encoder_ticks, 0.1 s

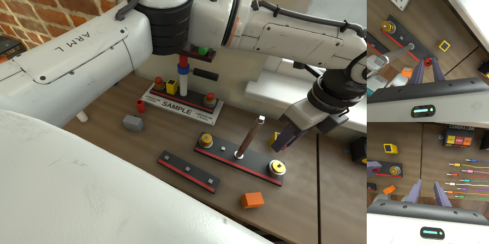R joints 98 62 -91 109 -84 95 -133, 430 -300 168, 0 0 -100, 0 -100 0, 42. L joints 96 -7 -98 70 99 -84 130, 446 -97 121, 0 1 -100, 81 -59 0, 26. Torso joints 315. Base. Head 28 54. Camera 135 34 514, 52 28 -81, 47 -88 0
3161,2750,1013,3283,1088,3125,536,42,3142,1973,930,2846,3172,1091,3526,26,315,0,0,2048,2366,2662

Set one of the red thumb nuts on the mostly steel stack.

3161,2750,1013,3283,1088,3125,536,42,3114,1927,921,2832,3150,1113,3554,0,315,0,0,2048,2365,2662
